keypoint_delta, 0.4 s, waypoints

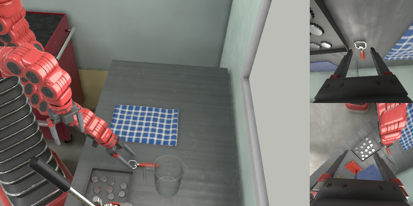R -283 842 678, 0 100 0, 78 0 63, 80. L -92 1148 784, 57 82 -8, 13 0 99, 56. Camera 1184, 1 71 70, 100 -1 0

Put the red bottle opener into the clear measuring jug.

R500500500 L498520499
